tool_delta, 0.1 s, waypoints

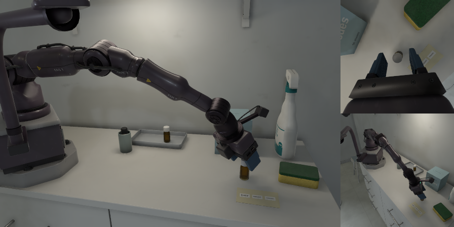R 187 342 612, 46 85 27, 51 0 -86, 54. Camera 407, -1 32 95, 100 4 0

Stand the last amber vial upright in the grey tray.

R496500507500499499500
